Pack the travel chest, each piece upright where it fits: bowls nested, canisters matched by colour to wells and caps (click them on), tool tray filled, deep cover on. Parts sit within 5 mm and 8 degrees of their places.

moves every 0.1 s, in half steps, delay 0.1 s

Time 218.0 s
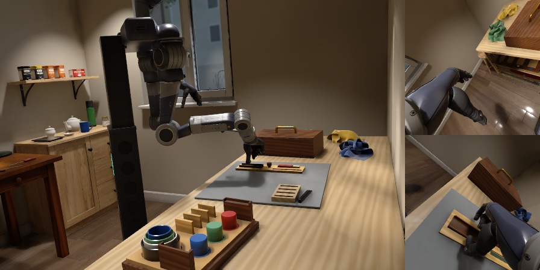C510 R546602602502600503545497589027t516518607i516575608m506544574r490541566l479539559e461559584 L481545725500600500416500446096t515512623i521394624m504394625r487393622l472396602e440560681

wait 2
Rt500499504i500503506m500499505
Rt502491512i501513514m499504522
Rt502481516i502524516m498526543
Rt499475513i504525510m499552545
Rt498480506i505513504m499553529
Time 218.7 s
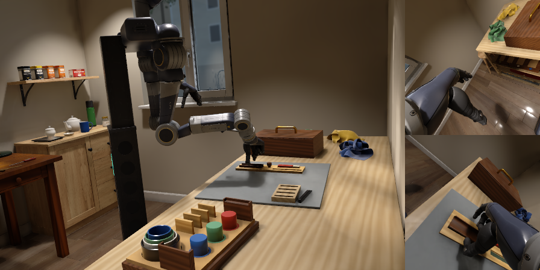C510 R546602602502600503545496589044t518510618i517589622m505547597r490541566l479539559e461559584 L481545725500600500416500446096t515512623i521394624m504394625r487393622l472396602e440560681

Rt499488500i505503501m502539509
Rt499495499i504502500m502519500
hold
hold
R503486488500504500500
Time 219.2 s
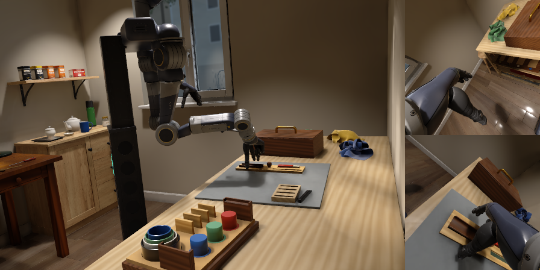C510 R546602602502600503545496589096t516488623i523604625m506605625r490541566l479539559e461559584 L481545725500600500416500446096t515512623i521394624m504394625r487393622l472396602e440560681

R509472474500510502500t499503501i500496500m500496500
R518466453500520502500t499512501i500489500m500488500
R525466433498528500500t500516501m500488500
R526472427498534502500t500513500i500494499m500488500
R528478427498538502500t500510500i500492499m500488500
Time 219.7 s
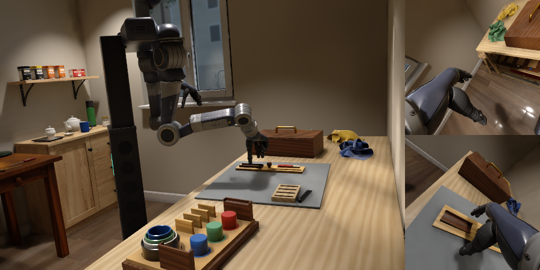C510 R550595593502600502557497582081t515498625i523593626m506596625r490541566l479539559e463559582 L481545725500600500416500446096t515512623i521394624m504394625r487393622l472396602e440560681

R525484431498538502500t500513500i500488500m500488500
R525486435498536502500t500514500i500488500m500488500
R523488439498536502500t500512500i500488500m500488500
R521490439498538502500t500510500i500488500m500488500
R521490443498538502500t500509500i500488500m500488500
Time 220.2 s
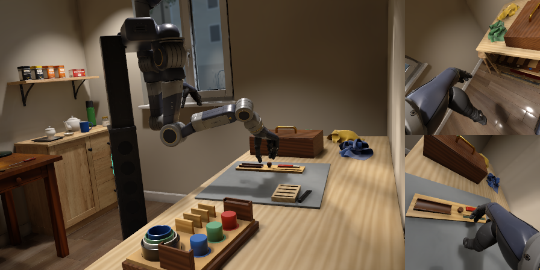C510 R557591574500600500583500556047t515517624i524579625m506579625r490541566l479539559e467560578 L481545725500600500416500446096t515512623i521394624m504394625r487393622l472396602e440560681

R521492443498538502500t500509500i500488500m500488500
R521494445498538502500t500510500i500495500m500495500
R521494445500536502500t500504500i500494500m500495500
R523494445500536502500t500504500m500497500e513498473
R521494443498538502500t500502499i500497499m500497499r500500499e513496471
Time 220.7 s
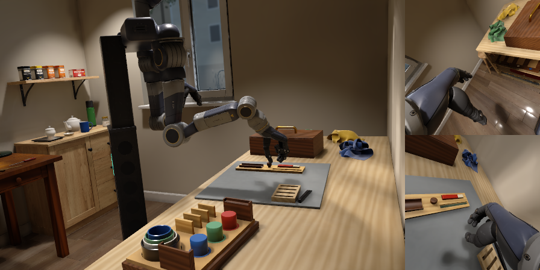C510 R563589558497600500597503523020t515530625i524565626m506565625r490541566l479539559e471560573 L481545725500600500416500446096t515512623i521394624m504394625r487393622l472396602e440560681

R521496441498538502500t500502500i500499500m500499500r500499500
R521498443500536502500
R523498441500536502500
R523500439500538502500
R523502435500538502500
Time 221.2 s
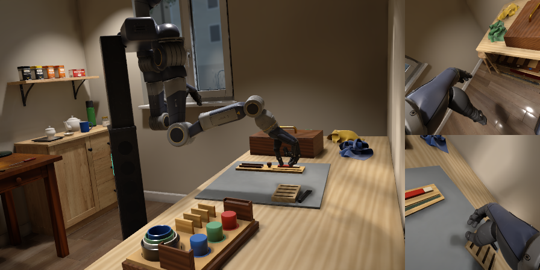C510 R570588542495600501599506487016t515532625i524562626m506562625r490540566l479539559e476558565 L481545725500600500416500446096t515512623i521394624m504394625r487393622l472396602e440559681

R525506431500536502500
R528512425500536502500
R528518425500536502500
R523530437498530500500
R516540455498522500500
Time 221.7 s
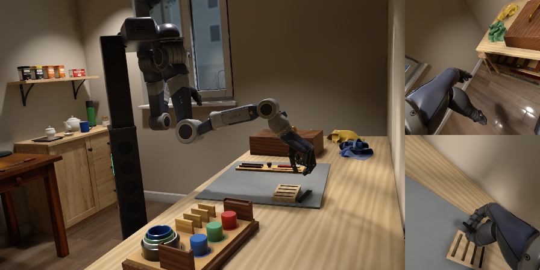C510 R577591522493600504588509453015t515532625i524562626m506562625r490540566l479539559e486554556 L481545725500600500416500446096t515512623i521394624m504394625r487393622l472396602e440559681

R507536476500512500500
R500526492
R498514502
R498504502
hold
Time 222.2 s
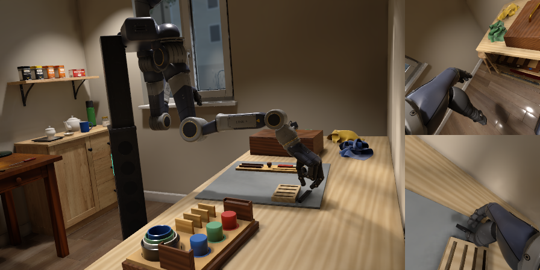C510 R580600515493600505582509444015t515532625i524562626m506562625r490540566l479539559e489553554 L481545725500600500416500446096t515512623i521394624m504394625r487393622l472396602e440559681

hold
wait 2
R496498502
R496498504
hold
hold
